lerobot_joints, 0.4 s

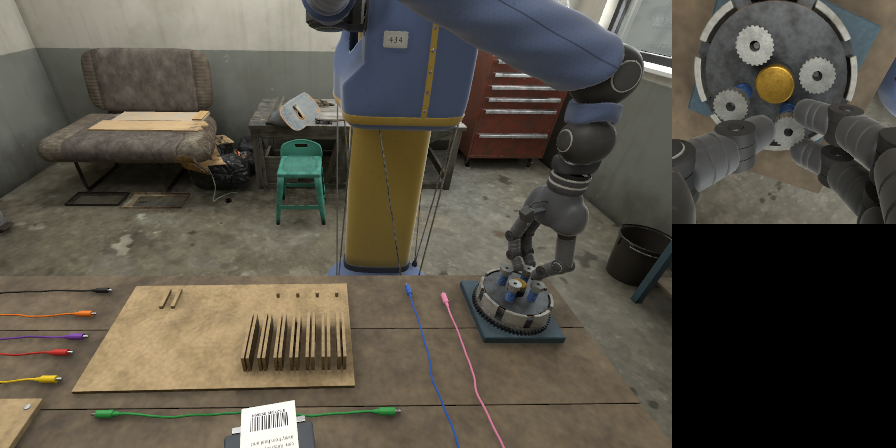R joints 103 -1 -114 94 -64 11 -16, 692 198 117, 1 1 -100, -94 -35 -1, 11, tips 0 -18 176, 15 16 178, -15 16 178. Torso joints 732. Base. Camera 1228 -190 579, -82 -1 -57, -2 100 1
{"j1.pos": 102.9, "j2.pos": -0.7, "j3.pos": -114.4, "j4.pos": 93.7, "j5.pos": -64.5, "j6.pos": 10.5, "j7.pos": -16.0, "grip.pos": 7, "thumb_x.pos": 0.0, "thumb_y.pos": -17.7, "thumb_z.pos": 176.5, "index_x.pos": 15.2, "index_y.pos": 16.0, "index_z.pos": 177.6, "middle_x.pos": -15.2, "middle_y.pos": 15.6, "middle_z.pos": 177.7, "t1.pos": 731.8, "forward.pos": 0.0, "left.pos": 0.0, "turn_left.pos": 0.0}

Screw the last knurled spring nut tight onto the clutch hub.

{"j1.pos": 98.4, "j2.pos": 1.1, "j3.pos": -108.6, "j4.pos": 92.9, "j5.pos": -71.1, "j6.pos": 6.6, "j7.pos": 28.0, "grip.pos": 0, "thumb_x.pos": 0.0, "thumb_y.pos": -10.5, "thumb_z.pos": 173.9, "index_x.pos": 15.2, "index_y.pos": 11.6, "index_z.pos": 176.1, "middle_x.pos": -15.2, "middle_y.pos": 12.0, "middle_z.pos": 176.1, "t1.pos": 733.0, "forward.pos": 0.0, "left.pos": 0.0, "turn_left.pos": 0.0}
